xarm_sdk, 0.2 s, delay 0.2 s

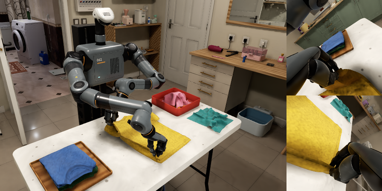R 720 -158 46, 11 -11 -99, 18 98 -9, 0, tips 17 41 122, 24 57 124, 6 55 123, -14 43 56. L 427 -203 94, 4 -14 -99, -25 96 -14, 0, tips 18 -43 121, 24 -58 124, 6 -55 123, -14 -43 57. Base. Camera 1250 -775 735, -64 63 -43, 69 73 4
right.set_servo_cartesian([720.1, -158.3, 46.2, -174.8, 7.6, 170.4])
right.set_gripper_position(0)
right.move_thumb(17.3, 41.2, 121.8)
right.move_index(24.4, 56.6, 124.2)
right.move_middle(5.6, 54.8, 123.4)
right.move_ring(-13.6, 42.8, 56.3)
left.set_servo_cartesian([426.9, -202.6, 94.0, -171.7, 0.3, -165.1])
left.set_gripper_position(0)
left.move_thumb(17.6, -43.3, 120.9)
left.move_index(24.5, -57.8, 123.8)
left.move_middle(5.6, -55.3, 122.8)
left.move_ring(-13.5, -42.6, 56.7)
base.move(0.0, 0.0, 0.0)

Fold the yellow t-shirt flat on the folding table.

right.set_servo_cartesian([720.0, -140.8, 47.8, -169.7, 9.2, 172.0])
right.move_thumb(17.5, 43.5, 121.0)
right.move_index(24.5, 54.5, 123.8)
right.move_ring(-13.4, 42.1, 56.8)
left.set_servo_cartesian([426.6, -159.9, 101.8, -166.0, -0.2, -172.5])
left.set_gripper_position(1)
left.move_thumb(18.9, -51.5, 117.3)
left.move_index(23.5, -50.1, 121.0)
left.move_middle(5.6, -51.4, 120.6)
left.move_ring(-13.3, -41.8, 57.1)
base.move(0.1, 0.0, 0.0)
